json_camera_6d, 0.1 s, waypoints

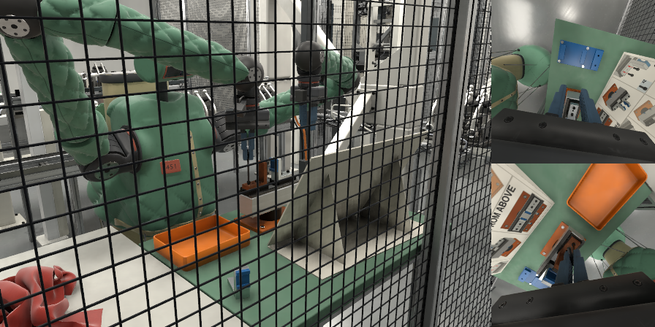R 6 -22 1080, 2 96 28, -100 3 -2, 5. L 192 -117 1271, 3 96 28, 65 20 -73, 25. Camera 1310, -2 -96 -28
{"right": {"position": [0.006, -0.022, 1.080], "rotation": [0.027, 0.282, -0.959, -0.999, 0.029, -0.020], "gripper": 0.005}, "left": {"position": [0.192, -0.117, 1.271], "rotation": [0.759, -0.201, 0.619, 0.651, 0.197, -0.734], "gripper": 0.025}}

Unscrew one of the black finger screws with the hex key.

{"right": {"position": [0.007, -0.022, 1.080], "rotation": [0.313, 0.255, -0.915, -0.950, 0.105, -0.295], "gripper": 0.000}, "left": {"position": [0.192, -0.118, 1.272], "rotation": [0.753, -0.199, 0.628, 0.658, 0.194, -0.728], "gripper": 0.025}}
